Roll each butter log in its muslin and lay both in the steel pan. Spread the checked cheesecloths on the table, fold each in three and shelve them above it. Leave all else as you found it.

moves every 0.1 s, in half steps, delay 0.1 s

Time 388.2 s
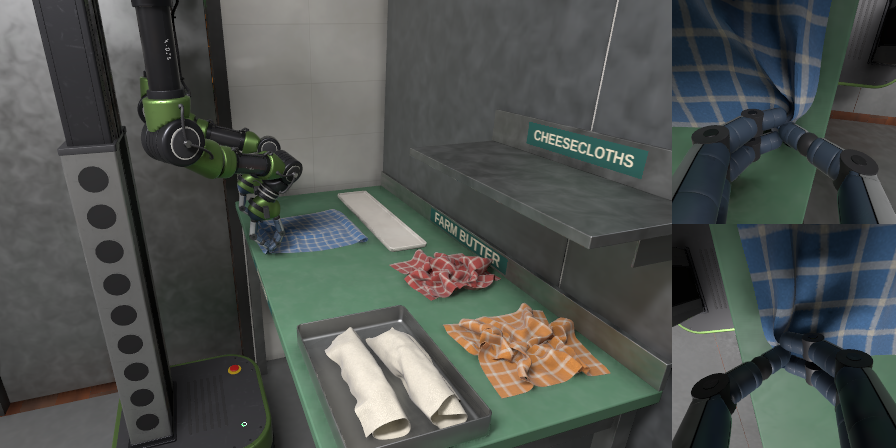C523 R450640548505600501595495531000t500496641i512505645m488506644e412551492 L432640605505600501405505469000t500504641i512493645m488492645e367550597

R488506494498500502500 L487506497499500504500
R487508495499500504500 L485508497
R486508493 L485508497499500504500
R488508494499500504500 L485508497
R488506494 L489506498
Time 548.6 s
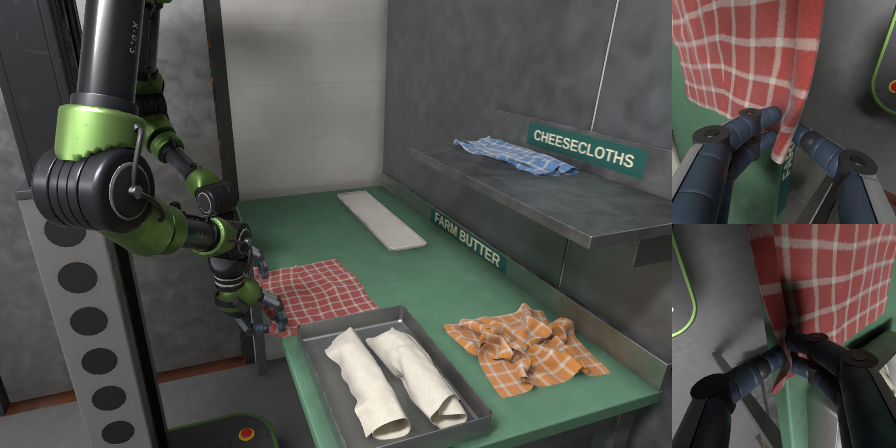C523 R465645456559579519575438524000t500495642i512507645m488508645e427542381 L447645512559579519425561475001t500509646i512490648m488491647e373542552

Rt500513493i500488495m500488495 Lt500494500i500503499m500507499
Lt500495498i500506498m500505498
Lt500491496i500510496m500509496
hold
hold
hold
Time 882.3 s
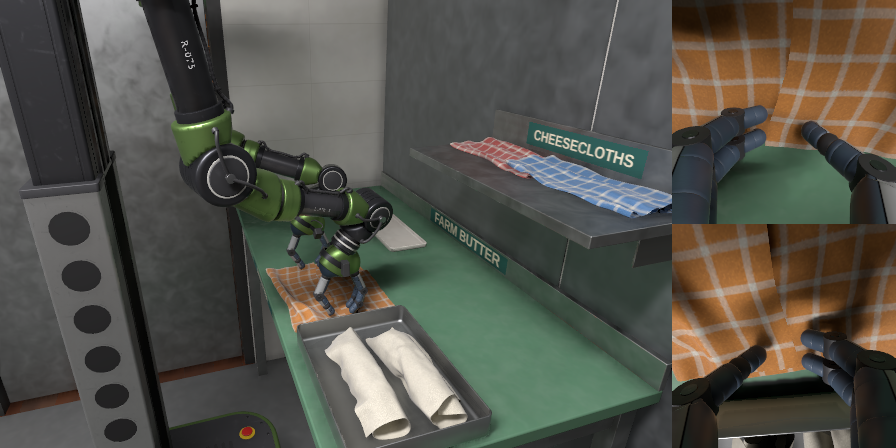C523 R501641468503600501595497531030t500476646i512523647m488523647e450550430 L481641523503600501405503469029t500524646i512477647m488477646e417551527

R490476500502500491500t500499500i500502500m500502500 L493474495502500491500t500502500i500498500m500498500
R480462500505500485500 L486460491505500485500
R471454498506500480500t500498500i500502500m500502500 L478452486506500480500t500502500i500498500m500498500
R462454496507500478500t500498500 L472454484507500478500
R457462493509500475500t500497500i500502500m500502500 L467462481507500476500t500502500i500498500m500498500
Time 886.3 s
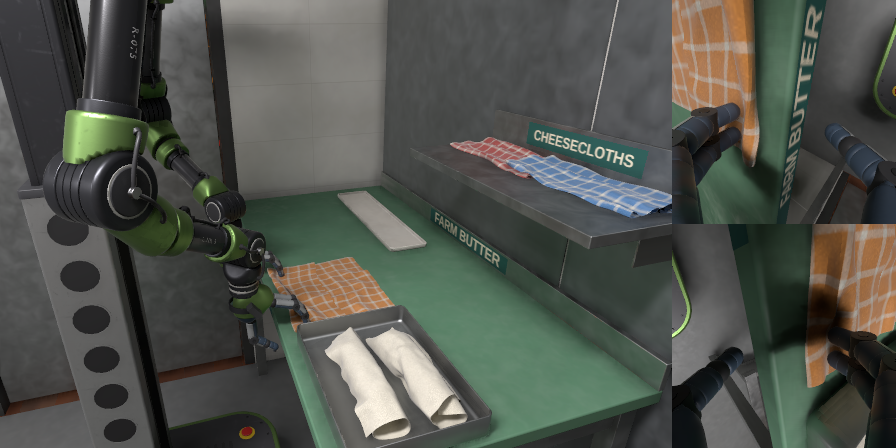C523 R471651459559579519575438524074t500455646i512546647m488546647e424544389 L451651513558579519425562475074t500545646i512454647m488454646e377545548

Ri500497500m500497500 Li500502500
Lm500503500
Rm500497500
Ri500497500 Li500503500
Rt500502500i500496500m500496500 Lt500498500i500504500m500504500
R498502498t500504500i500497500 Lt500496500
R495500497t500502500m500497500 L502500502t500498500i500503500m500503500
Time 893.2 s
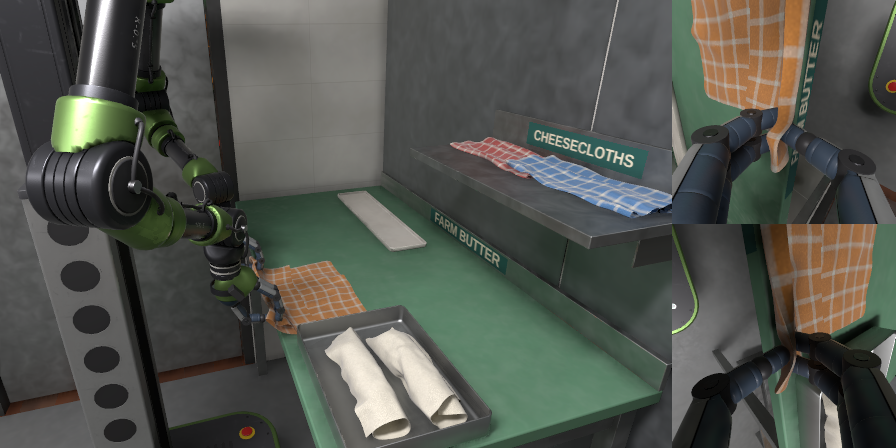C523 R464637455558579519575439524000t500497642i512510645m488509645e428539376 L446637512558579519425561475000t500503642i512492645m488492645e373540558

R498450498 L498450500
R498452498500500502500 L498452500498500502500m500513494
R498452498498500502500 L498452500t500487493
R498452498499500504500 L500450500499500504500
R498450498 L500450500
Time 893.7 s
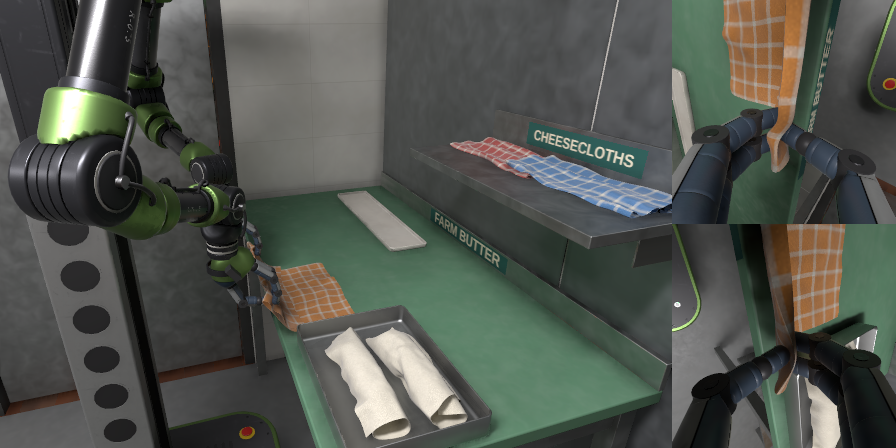C523 R463626455557580519576440525000t500497642i512510645m488509645e427536372 L445626512557580518424560475000t500503642i512492646m488492645e369538561

R500452498499500504500 L502452502499500504500
R500458498 L500460502
R500468500498500502500 L502468502
R500482500 L500482502500500502500
R500492500
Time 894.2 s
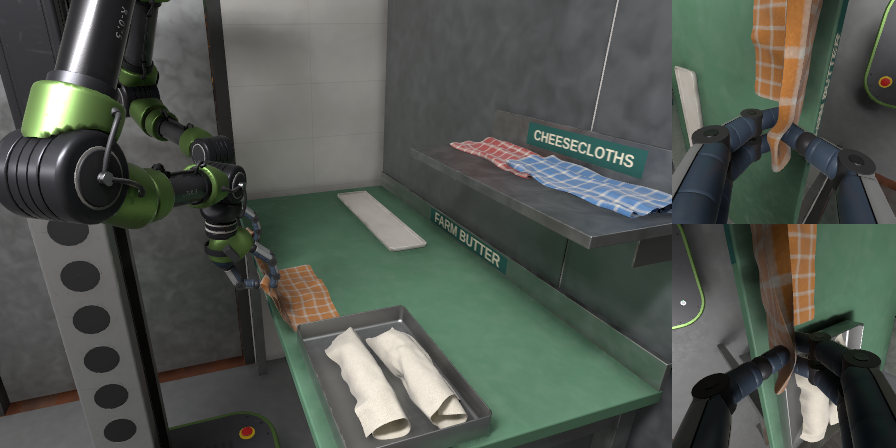C523 R463617455554582518578443525000t500497641i512510645m488509645e424534370 L445617512555582518422558475000t500503642i512492646m488492645e366536561

L500498500
hold
hold
hold
hold
hold
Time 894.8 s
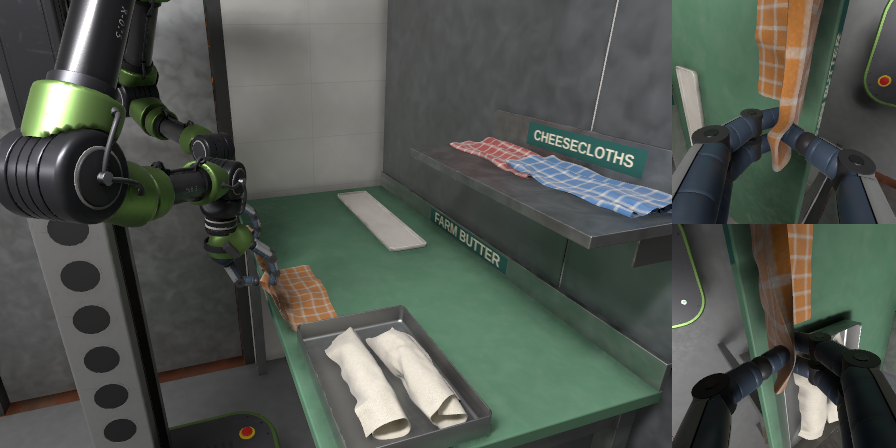C523 R463616455554582518578443525000t500497641i512510645m488509645e424534370 L445616512554582518422557475000t500503642i512492646m488492645e366536560

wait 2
R506504501498500502500 L505504503498500502500
R513506503499500504500 L511506504
R522512505497500507500 L520512506497500507500
R528516506498500509500 L524516507498500509500
R531520509496500511500 L529520510496500511500
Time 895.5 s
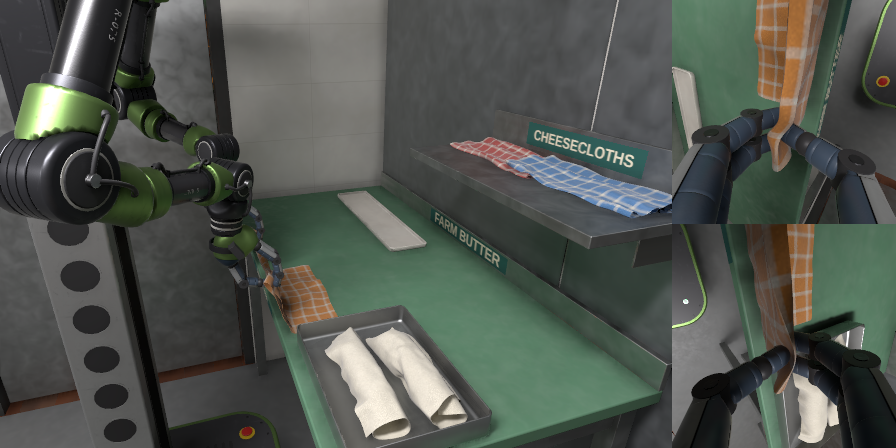C523 R465617455552584517579445526000t500497641i512510645m488509645e420535373 L447617512552583517421555474000t500503642i512492646m488492645e365537557

R533520509496500511500 L531520509496500511500
R533520511496500511500 L531522509496500511500
R533522509496500511500 L533522509496500511500
R533522509495500513500 L531522509495500513500
R533522509494500518500m500488495 L531522509494500518500
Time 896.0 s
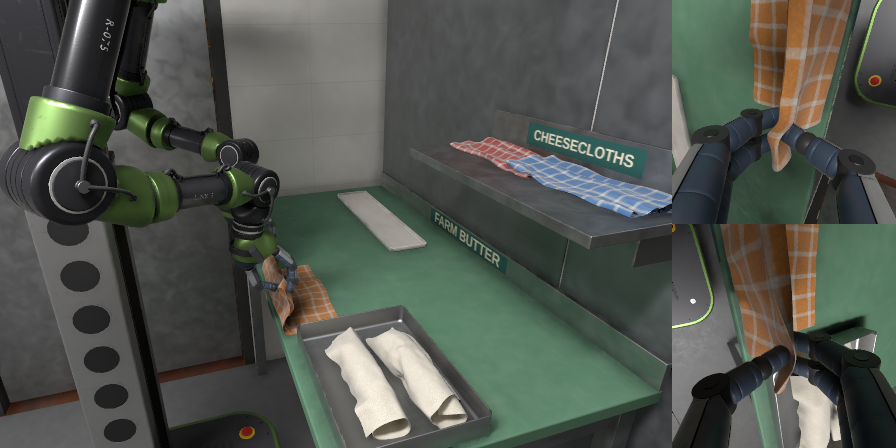C523 R472622457545588515584453527000t500497641i512510645m488509645e413540385 L454622514545588515416548473000t500503642i512492646m488492645e366542544

R533522511494500520500 L531522509494500520500
R533522511494500520500 L531522511494500520500
R533524509492500520500 L531524511494500520500
R533524509492500520500 L531524511494500520500
R531526509492502520500i500486494 L531524509494500520500
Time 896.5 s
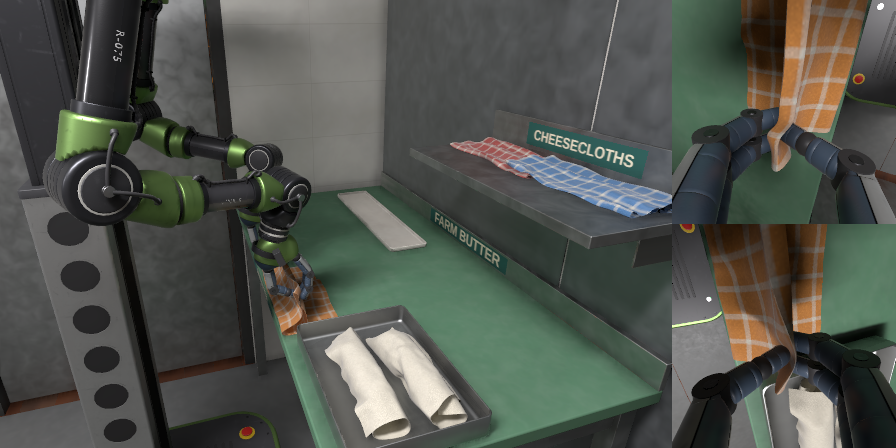C523 R478627459532594511589466529000t500497641i512510645m488509645e416546399 L460627516533594510411534471000t500503642i512492646m488492645e375546534

R529526510494502520500 L529524510494500520500
R529526510494500520500 L529526510494500520500
R528526508494500520500 L527526510494500520500
R528526508492500520500 L527526510494500520500
R528526508492500520500t500512494 L526526508495500522500
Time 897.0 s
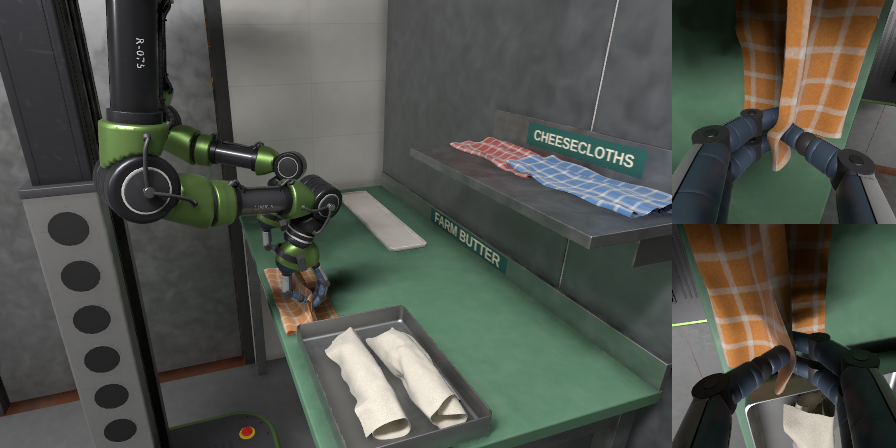C523 R484633461518598506593481530000t500497642i512510645m488509645e425550411 L466633518518598506407519470000t500503642i512492646m488492645e389550529

R526528508492500520500 L526528508495500522500
R526528508494500518500 L525528509494500520500
R520524506493500516500 L520524508493500516500
R515518505495500513500 L513518505495500513500
L507510503
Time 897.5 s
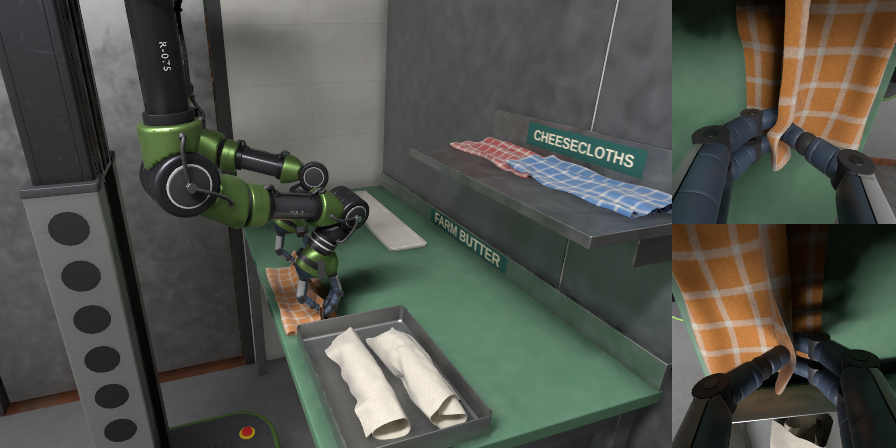C523 R490639463504600501595496531000t500497642i512510645m488509645e437551421 L472639520504600501405504469000t500503642i512492646m488492645e404551527

hold
hold
hold
R502500500 L500500502t500488494m500512494
R504502501t500507497i500490496m500492497 L502502502t500493497i500509496m500508496
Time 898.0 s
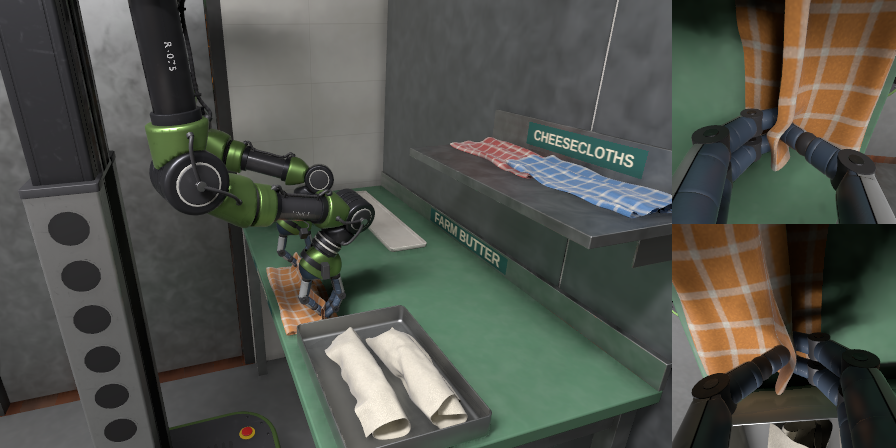C523 R490640463501600500595499531000t500497642i512510645m488509645e440551423 L472640520501600500405502469000t500503642i512492646m488492645e408551527

R507502503t500496501i500498499m500500499 L507502503t500504501i500500499m500500499
R507502503t500488504i500505501m500506501 L507502503t500511504i500494501m500494501
R509500502t500484504i500508501m500510501 L507500505t500516504i500490501m500490501
R509500502t500488503i500507501m500507502 L509500502t500512503i500492501m500493501
R509500502t500490501i500508501m500508501 L511500502t500510501i500491501m500491501
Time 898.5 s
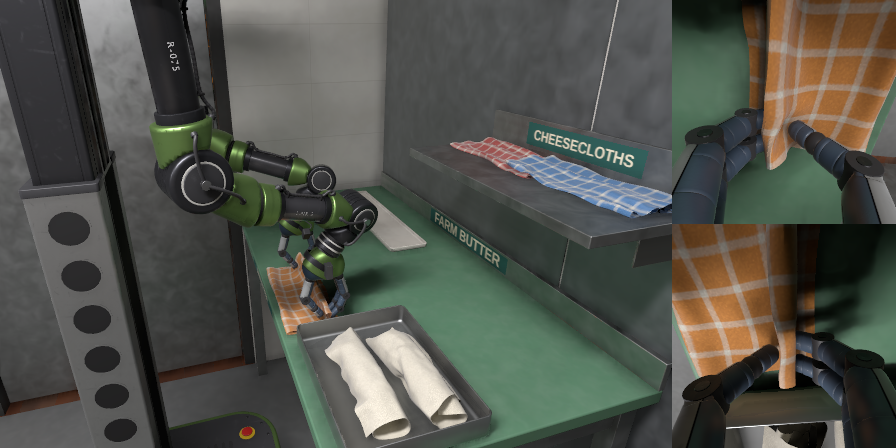C523 R492640464501600500595499531013t500484645i512515646m488515646e442551424 L474640521501600500405502469012t500515645i512486646m488486646e410551527

R509500504t500496500i500504500m500504500 L511500504t500504500i500496500m500496500
R511500504t500495500i500506500m500506500 L511500504t500505500i500494500m500494500
R513498505 L511500504
R513498505i500503500 L513498505i500497500
R513498505502500498500 L513498505502500498500
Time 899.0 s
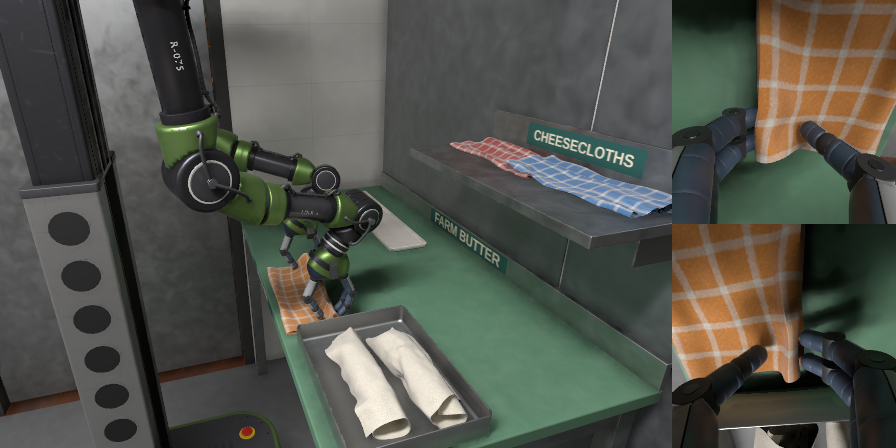C523 R495640465501600500595499531029t500476646i512522647m488522647e444551426 L476641521501600500405501469028t500523646i512478647m488478646e412551527

R515500505 L516498507
R517500504 L515500505
R520500506 L520498506
R518498506500500498500 L518500506500500498500
R511498504 L515498505
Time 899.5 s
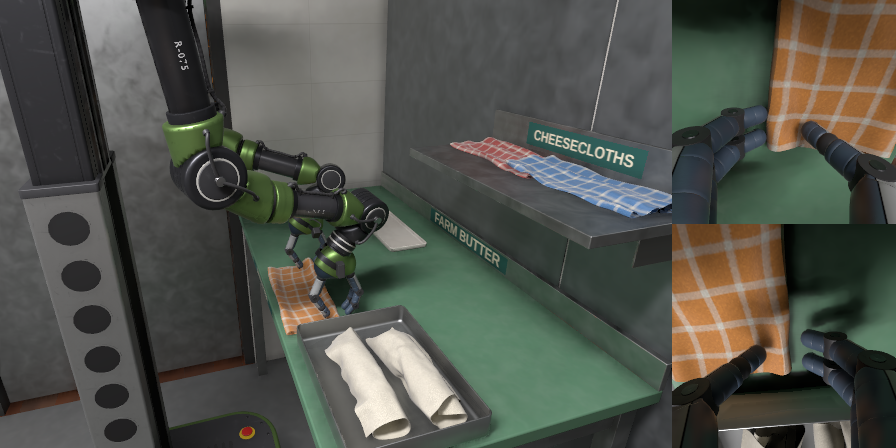C523 R499640466502600501595497531030t500476646i512523647m488523647e447551428 L480640523502600501405503469029t500524646i512477647m488477646e416551527

hold
R500498500
hold
hold
R496488501501500496500 L495488497501500496500t500501500m500499500
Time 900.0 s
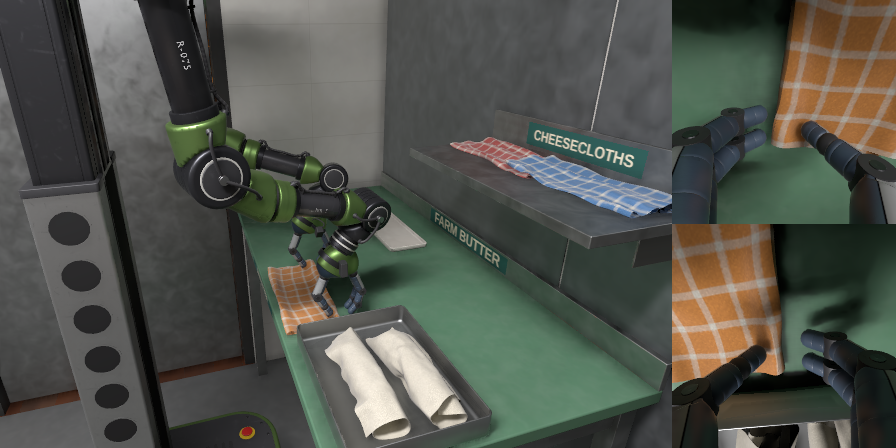C523 R500640466503600501595497531030t500476646i512523647m488523647e448551428 L482640523503600501405503469029t500524646i512477647m488477646e417550527

R492476502502500491500t500499500i500502500m500501500 L493476495504500491500t500502500i500498500m500498500
R484460502505500487500 L486460491505500487500
R475452499506500482500t500498500i500502500m500502500 L480452486506500480500t500502500i500498500m500498500
R469456497509500477500m500502500 L472456484507500478500
R462466496508500474500t500497500i500502500m500503500 L467466481509500475500t500502500i500498500m500498500
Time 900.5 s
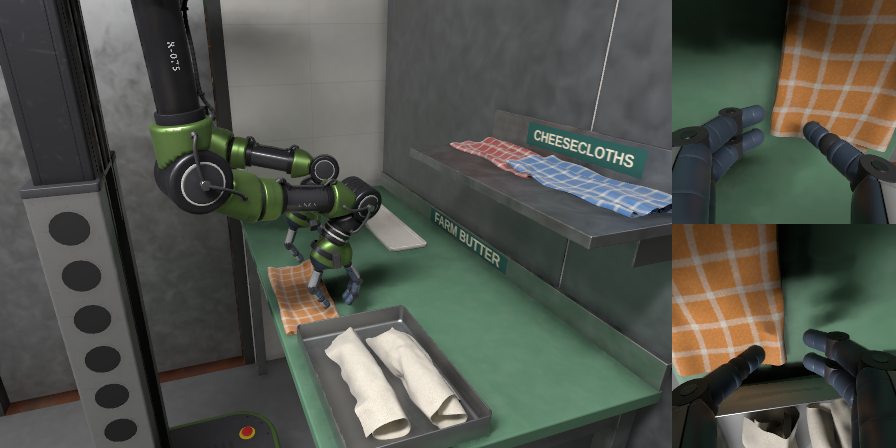C523 R498634467511599504594488531033t500474646i512525647m488524647e441551424 L480634522512599504406512470033t500526646i512475647m488475647e409551527

R456478494508500474500 L461476480508500474500m500498500
R451484493508500474500t500497500i500503500m500503500 L456482477508500474500t500503500i500497500m500497500
R444488488510500473500 L448488477508500472500
R439490485510500473500i500502500m500502500 L443490476508500474500i500498500m500498500
R441492484509500477500 L444494478507500476500
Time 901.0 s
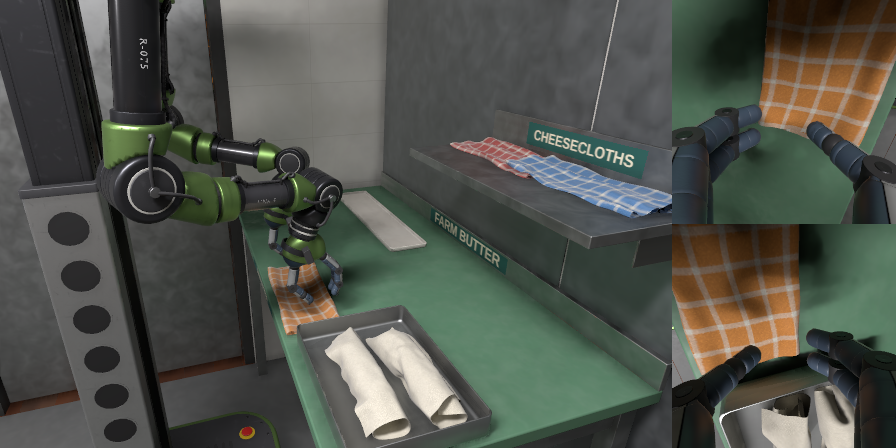C523 R488629465530595510590468529040t500471646i512528647m488528647e426550412 L472629517530595510410532471040t500529646i512472647m488472647e390550529

R452494486506500482500 L455496481504500481500
R472498492504500489500 L471498488
hold
hold
R500500500 L500500500500500500500
